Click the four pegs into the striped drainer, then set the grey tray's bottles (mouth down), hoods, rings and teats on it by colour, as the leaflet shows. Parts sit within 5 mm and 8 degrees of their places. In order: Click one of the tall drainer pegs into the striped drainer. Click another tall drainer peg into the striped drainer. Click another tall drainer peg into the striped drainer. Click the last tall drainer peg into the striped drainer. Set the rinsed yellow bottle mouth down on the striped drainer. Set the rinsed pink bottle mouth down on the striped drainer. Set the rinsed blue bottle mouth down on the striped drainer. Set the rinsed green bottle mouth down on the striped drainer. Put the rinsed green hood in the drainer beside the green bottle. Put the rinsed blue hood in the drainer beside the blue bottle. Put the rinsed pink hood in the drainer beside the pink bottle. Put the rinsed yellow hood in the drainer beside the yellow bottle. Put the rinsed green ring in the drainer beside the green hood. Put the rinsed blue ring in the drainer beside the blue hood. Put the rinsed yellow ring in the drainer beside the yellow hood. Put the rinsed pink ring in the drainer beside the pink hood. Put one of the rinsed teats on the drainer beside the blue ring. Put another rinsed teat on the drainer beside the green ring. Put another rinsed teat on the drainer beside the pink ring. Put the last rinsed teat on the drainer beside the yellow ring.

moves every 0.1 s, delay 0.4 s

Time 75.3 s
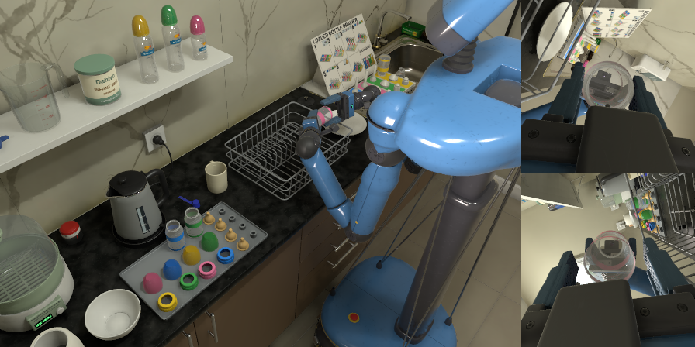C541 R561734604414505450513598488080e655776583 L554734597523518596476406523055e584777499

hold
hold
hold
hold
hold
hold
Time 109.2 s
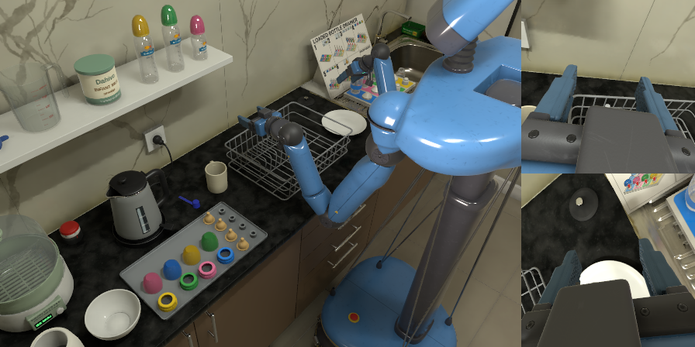C541 R594747688454578543584523549072e644762618 L492716578441522578579492561072e563771510

R467497455504489500500 L498513496497494490500
R467498455504489500500 L498514495497493490500
R467498455504488499500 L499514495497493491500
R467498455504488499500 L500513495497493491500
R468498455504488499500 L500512495497492491500
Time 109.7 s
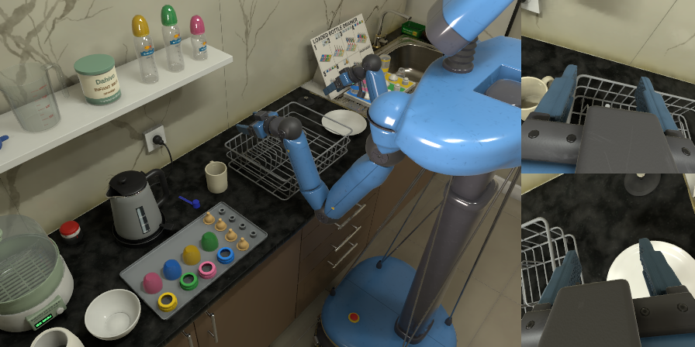C541 R575745663444573538571519568072e638767606 L490723576439538569569483571072e560770513

R468499455504488498500 L500512494497492491500
R468499454503488498500 L501511494497492491500
R468500454503488497500 L502510493498492492500
R468500455503488497500 L502510493498492492500
R468500454502487497500 L502510493498491492500
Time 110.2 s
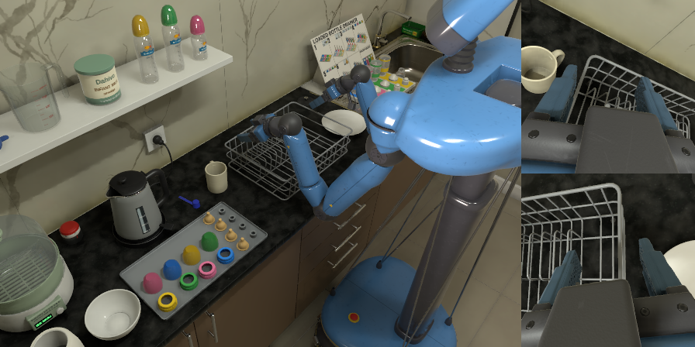C541 R557744638438572531555512583072e632768595 L490731573438553558554476581072e559769516

R469499454502487497500 L503509493498491492500
R470499456502488497500 L503508494498493493500
R472500458502489497500 L502506495498494494500
R478501467502491498500 L502504496499495496500
R484501477501493499500 L502503497499496497500
